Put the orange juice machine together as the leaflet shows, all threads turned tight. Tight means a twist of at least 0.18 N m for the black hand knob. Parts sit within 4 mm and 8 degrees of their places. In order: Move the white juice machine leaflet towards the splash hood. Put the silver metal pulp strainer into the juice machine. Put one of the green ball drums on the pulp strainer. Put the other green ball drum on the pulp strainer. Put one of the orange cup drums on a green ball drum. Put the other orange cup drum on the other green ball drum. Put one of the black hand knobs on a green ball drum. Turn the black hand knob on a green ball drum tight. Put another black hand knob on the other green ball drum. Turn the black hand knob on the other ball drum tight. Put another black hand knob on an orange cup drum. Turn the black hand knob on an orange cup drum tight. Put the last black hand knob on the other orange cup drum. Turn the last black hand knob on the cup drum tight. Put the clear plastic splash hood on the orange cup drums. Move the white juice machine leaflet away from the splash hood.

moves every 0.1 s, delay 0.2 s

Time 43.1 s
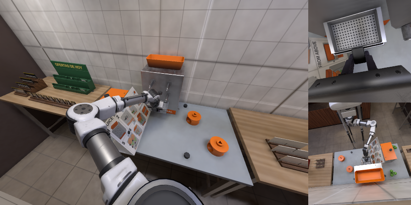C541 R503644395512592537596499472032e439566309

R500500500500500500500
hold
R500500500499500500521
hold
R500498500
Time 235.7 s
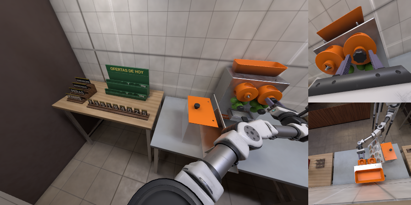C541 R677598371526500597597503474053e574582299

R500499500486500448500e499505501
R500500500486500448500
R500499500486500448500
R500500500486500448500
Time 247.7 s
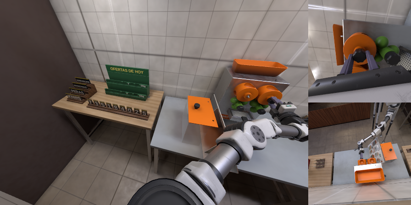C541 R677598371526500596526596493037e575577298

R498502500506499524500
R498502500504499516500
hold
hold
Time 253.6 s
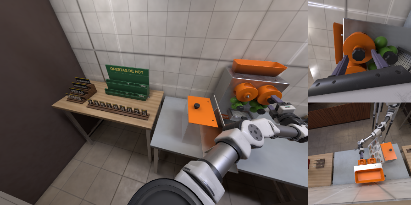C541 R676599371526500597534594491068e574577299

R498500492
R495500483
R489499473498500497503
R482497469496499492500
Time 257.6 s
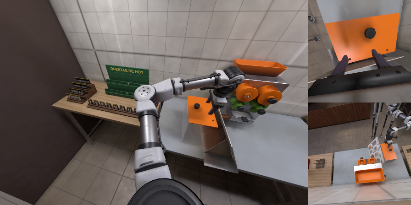C541 R578603360502598522515478596071e490564334

B525496500
B538494500
B549491500
B558490500
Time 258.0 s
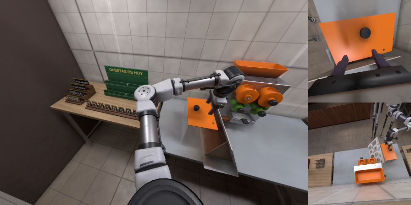C540 R578603360502597522515478596071e489564333

B563489500
B565489500
B564489500
B560489500
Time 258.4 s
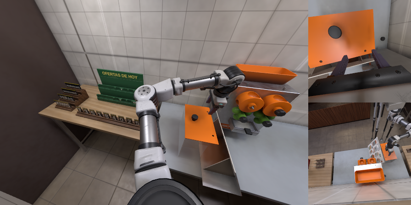C541 R578603360502598522515478596071e490564334

B553490500
B544492500
B532495500
B519497500
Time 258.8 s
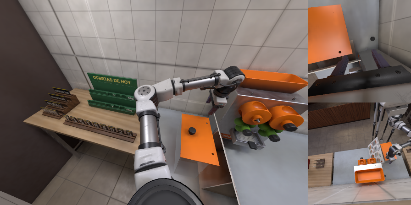C541 R578604360501598522515478596071e490564333

hold
hold
hold
hold
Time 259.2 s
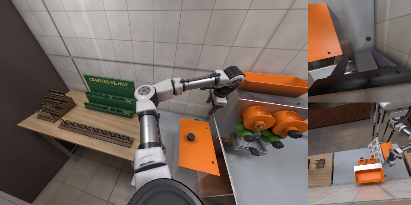C541 R578603360501598522515478596071e490564334

hold
hold
hold
hold
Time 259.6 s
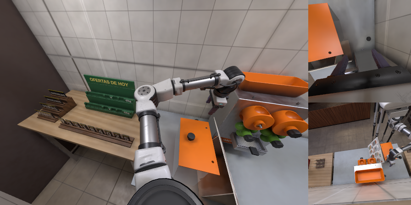C541 R578603360502598522515478596071e490564334

Re498489498
Re497475495
Re496466492
Re497464490
R500500500e499465489
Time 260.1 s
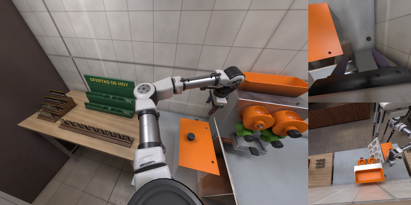C541 R578604360501598522515478596071e489559333

Re501466488
Re502473490
hold
hold
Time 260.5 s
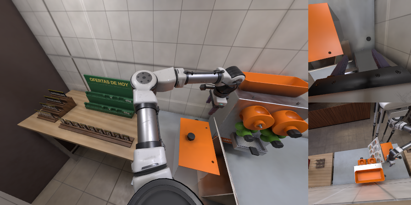C541 R578603360501598522515478596071e489545329

hold
R496499509500498500500e497508503
R491501519499495499500e495517506
R490515529499487497500
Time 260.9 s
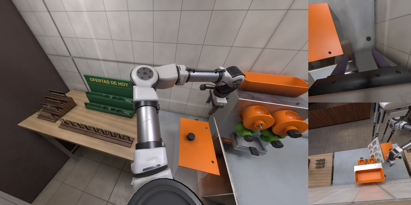C541 R578603360501598522515478596071e489542328

R492531533499479495500
R497542532499475494500
R501547528499474494500e509526509
R506549524499473495500e514526508
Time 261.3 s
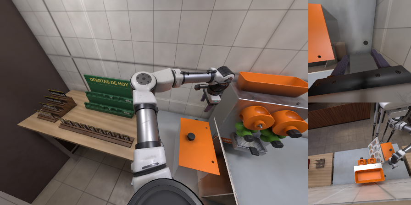C541 R575609370501598521497479598071e488549330

R509549521499473495500e518527508
R512550519499473494500e519529507
R513550518500473494500e521530506
R515550516500473494500e525531505
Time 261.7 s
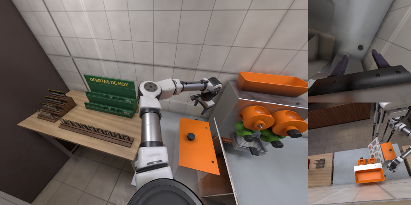C541 R577632382501598519455483588071e496564334

R517549515499473495500e527531502
R518549515499475495500
R519548513500478495500
R516540511500484496500
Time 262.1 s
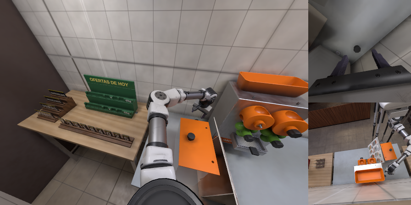C541 R583650388501598519427488567071e504573336

R512528507500489498500
R506514504500494499500
R502505501
hold
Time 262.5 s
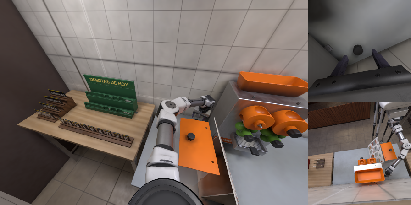C541 R589666392501598518412492547071e514585334

hold
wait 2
R500499500
hold
hold
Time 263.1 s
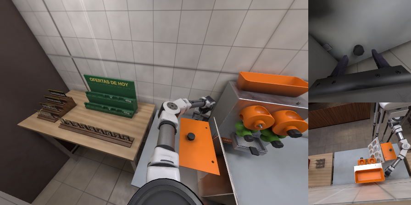C541 R589668392501598518411492546071e515586334

hold
R502511502496501497500e506506499
R503521503493501495500
R502525504494501496500
R501521502497500498460
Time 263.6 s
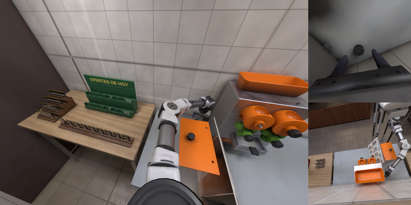C541 R590669393502599516412495546071e516587334

R501513501499500500460
R501507501500500500460
hold
hold
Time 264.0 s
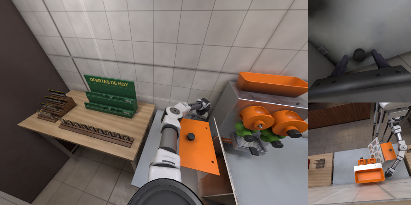C541 R590678394506599510412500547071e520594332

hold
hold
R500500500500500500460
R500500500500500500473
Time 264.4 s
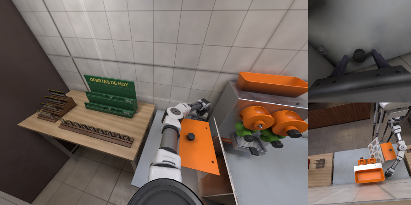C541 R590678394506599510412500547059e520594332

hold
hold
R499489499
R498476497
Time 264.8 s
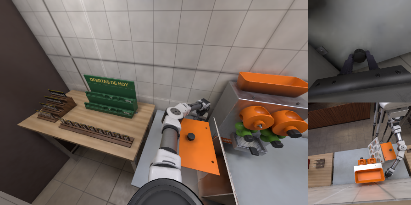C541 R590678394506599510412500547037e520594332

R493461495502501499500
R488453493503502499500
R485448493505502499500
R484448492506503498500e461467504
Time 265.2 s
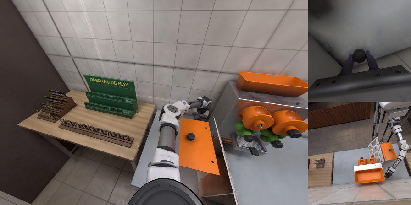C541 R589667392507599513412500548037e510586335

R484449492510505497500e459463500
R485448492513506497500e459463496
R487447490515507497500e464465494
R489447489515507497500e466465491
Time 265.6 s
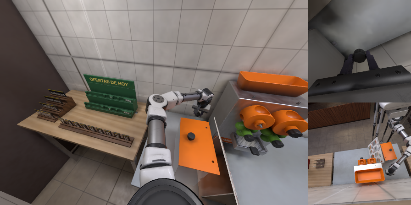C541 R582644389511596524415497552037e494570335

R492448487516507497500e470466489
R495448486516506497500e475466487
R500449482517506498500
R505450478517506499500e485479490
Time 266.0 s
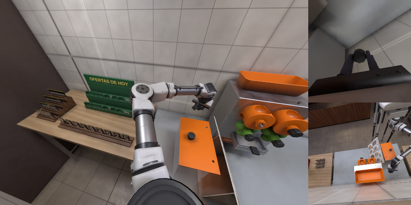C541 R578622384519588544420488559037e481556330

R512455474517506499500e493489495
R518461472517506499500e501496499
R520472475514505499500e508503503
R518482481510503500500e511503504
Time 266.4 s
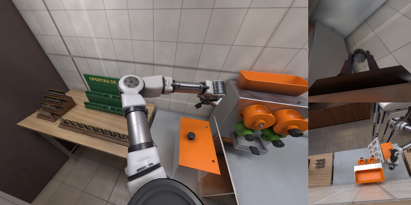C541 R581602375525574562425475561037e478550328

R511492490505501500500e509502503
hold
hold
hold
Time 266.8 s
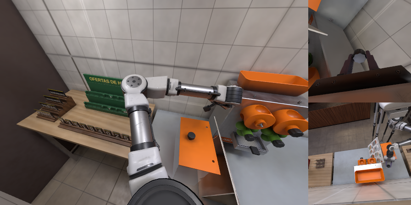C541 R587595368528566570427467560037e481550329

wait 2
R499501500
hold
R500501500
hold
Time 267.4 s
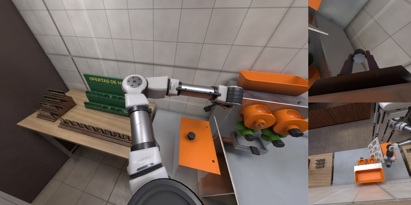C541 R587595368528566570427468560037e481550329

hold
B499500500
B495504500
B489510500
B480518500
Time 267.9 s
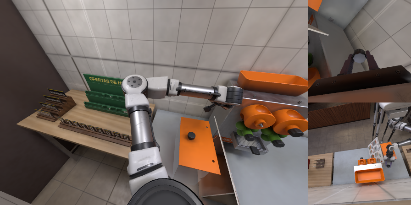C541 R587596368528566569427468560037e480550329

B472525500
B465531500
B460536500
B456539500
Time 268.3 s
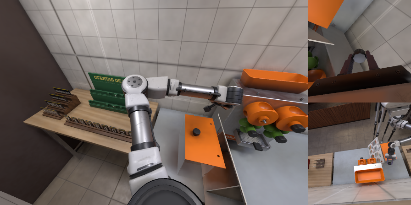C541 R587595368528566570427468560037e481550329

B453541501
B453542501
B454541500
B457539500
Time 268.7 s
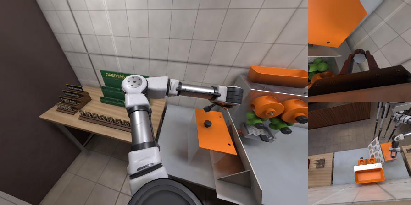C541 R587595368528566570427468560037e481550329

B460535500
B466530500
B473523500
B481517500
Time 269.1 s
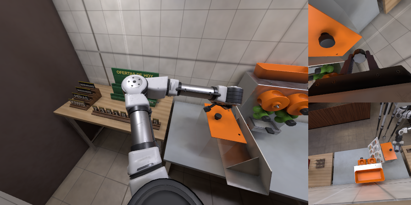C541 R587595368528566570427468560037e481551329

B489510500
hold
hold
hold
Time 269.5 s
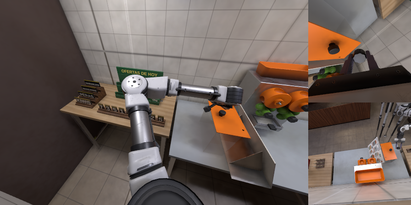C541 R587595368528566570427468560037e481551329

hold
hold
hold
hold
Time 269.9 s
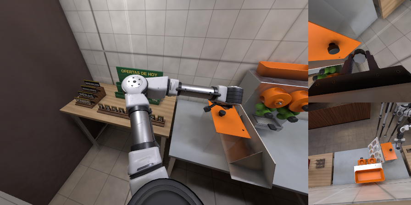C541 R587595368528566570427468560037e481550329

R510494498504501500500
R522486495508502500500
R538479491513503500500e535498506
R548475489517504500500e545503507
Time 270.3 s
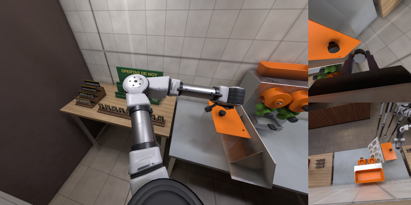C541 R591593367529563573428464559037e485549329

R554476488519504500500e553499504
R556478488519504501500e556494499
R557482489520503501500
R558488490520503501500e560512496
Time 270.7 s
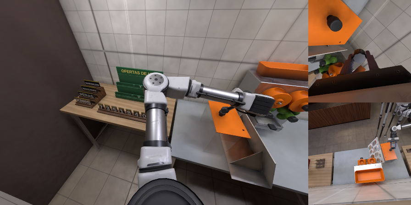C541 R612583363532543584431450552037e505549331

R558494491520503501500
R558500491519502501500
R558504492520501501500
R557510493519501501500e561517478
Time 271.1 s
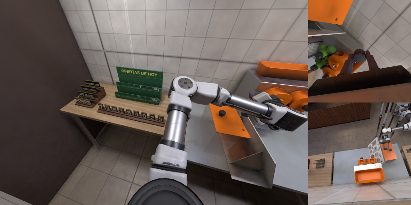C541 R633580360535522591434437540037e524552329

R556515494517501501500e557520475
R555519495514500501500e555526471
R553525496509500501500e551532469
R550527497505500501500e546532466
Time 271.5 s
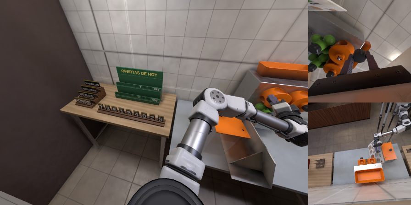C541 R660585356535496594435427521037e554562318

R540524499
R529519499
R515511501
R505505501
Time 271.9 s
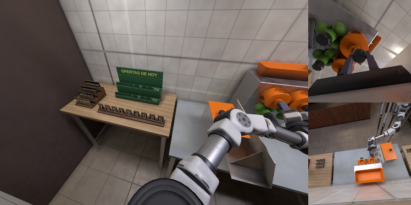C541 R676594355534492594435426517037e568572307

hold
hold
hold
hold
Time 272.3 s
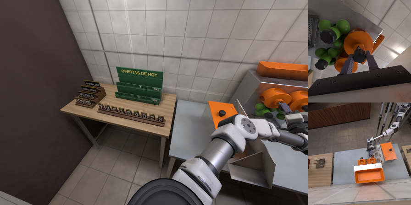C541 R678596355535492593436426518037e571575304

R500500501
hold
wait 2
R501500503
R502500506
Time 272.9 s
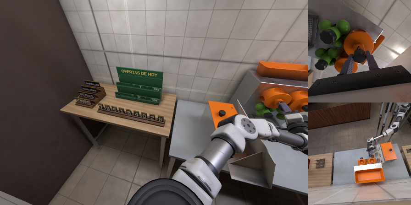C541 R678596356535493593436426518037e571575304

R503500507
R503500507
hold
hold
